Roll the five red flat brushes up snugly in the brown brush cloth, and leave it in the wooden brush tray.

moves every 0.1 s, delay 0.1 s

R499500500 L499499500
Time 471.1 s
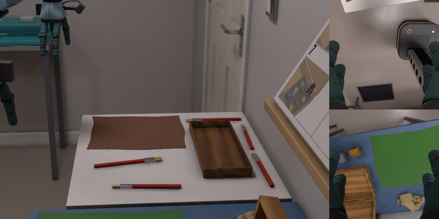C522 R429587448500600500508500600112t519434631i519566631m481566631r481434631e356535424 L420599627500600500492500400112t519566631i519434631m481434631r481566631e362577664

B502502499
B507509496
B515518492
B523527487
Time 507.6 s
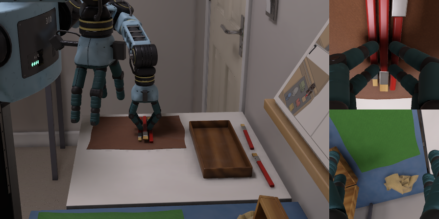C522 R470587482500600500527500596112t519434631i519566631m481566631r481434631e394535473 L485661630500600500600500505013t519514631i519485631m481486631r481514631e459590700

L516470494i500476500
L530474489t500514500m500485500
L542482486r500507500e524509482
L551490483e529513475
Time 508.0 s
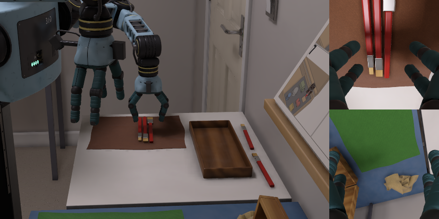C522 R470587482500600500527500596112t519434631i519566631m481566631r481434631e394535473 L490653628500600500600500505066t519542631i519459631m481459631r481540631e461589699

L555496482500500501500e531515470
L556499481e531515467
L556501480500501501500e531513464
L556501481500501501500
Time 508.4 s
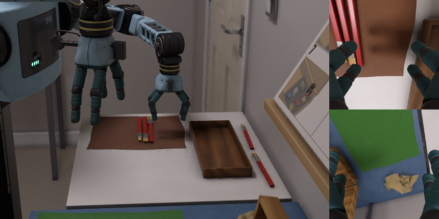C522 R470587482500600500527500596112t519434631i519566631m481566631r481434631e394534472 L506650623498600500600502505070t519543631i519457631m481458631r481543631e470593690

L556501480
L556501481500500501500
L556502481
L556502481500500501500
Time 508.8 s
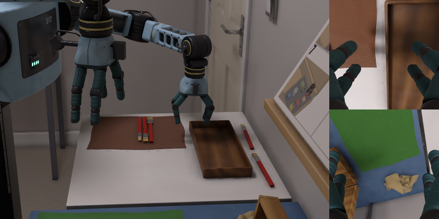C522 R470587482500600500527500596112t519434631i519566631m481566631r481434631e394534472 L523651617496600500600504504070t519543631i519457631m481458631r481543631e479596678

L556502481
L553502482500501500500
L549501483500501500500
L541501486
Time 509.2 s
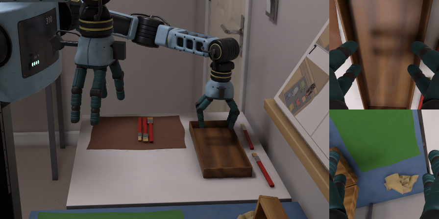C522 R470587482500600500527500596112t519434631i519566631m481566631r481434631e394534472 L541652611494600500600506504070t519543631i519457631m481458631r481543631e487596663

L533501490500501500500
L521501494
hold
hold
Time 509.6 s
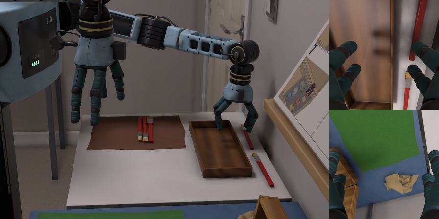C522 R470587482500600500527500596112t519434631i519566631m481566631r481434631e394535472 L552652607492600500600508503070t519543631i519457631m481458631r481543631e491593648

hold
hold
hold
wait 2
L498499501
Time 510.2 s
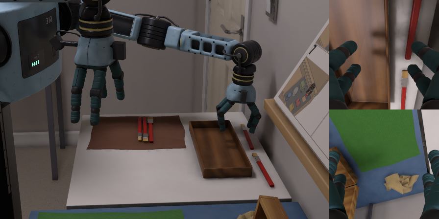C522 R470587482500600500527500596112t519434631i519566631m481566631r481434631e394535472 L553652607493600500600507502070t519543631i519457631m481458631r481543631e491593647

L498499502
hold
hold
hold
L499508500
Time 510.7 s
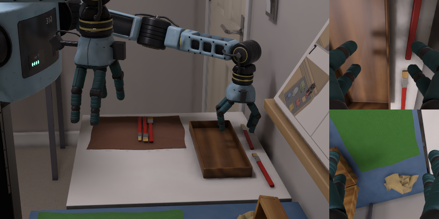C522 R470587482500600500527500596112t519434631i519566631m481566631r481434631e394535472 L553652607493600500600507502070t519543631i519457631m481458631r481543631e491593647

L499517499
L500524498
L500524497
L500521498
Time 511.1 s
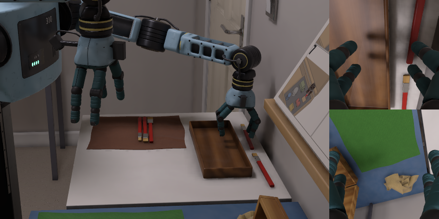C522 R470587482500600500527500596112t519434631i519566631m481566631r481434631e394535472 L553657607493600500600507502070t519543631i519457631m481458631r481543631e491594646

L499516498
L499510500
hold
hold
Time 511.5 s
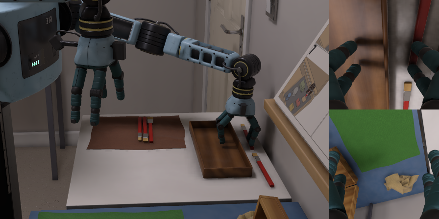C522 R470587482500600500527500596112t519434631i519566631m481566631r481434631e394535472 L554662606493600500600507502070t519543631i519457631m481458631r481543631e491596643

hold
hold
L496501509500499500500
L494501517500498501500
L492501526500497501500
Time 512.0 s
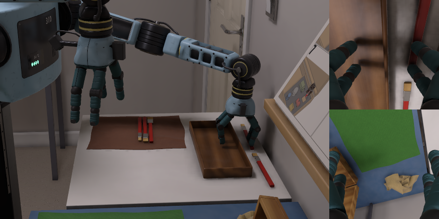C522 R470587482500600500527500596112t519434631i519566631m481566631r481434631e394534472 L554662606494600500600506502070t519543631i519457631m481458631r481543631e491596644

L490501530
L489501532499497501500
L489501532500497501500
L490501532500497501500
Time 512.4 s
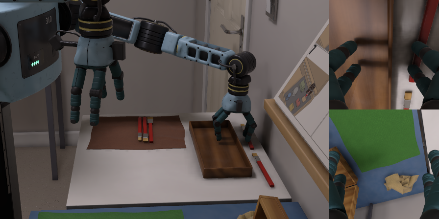C522 R470587482500600500527500596112t519434631i519566631m481566631r481434631e394535472 L551662614494600500600506505070t518543631i519457631m481458631r481543631e489597653

L490500531500497501500
L490499531
L490499529500498500500
L493496521
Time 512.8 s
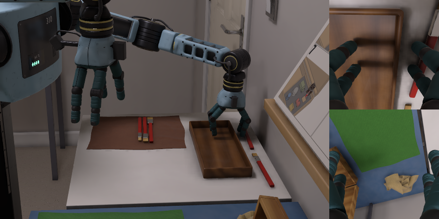C522 R470587482500600500527500596112t519434631i519566631m481566631r481434631e394535472 L548662623493600500599507508070t519543631i519457631m481458631r481543631e486598663

L496494512
L498491505
L499490502
L499491501
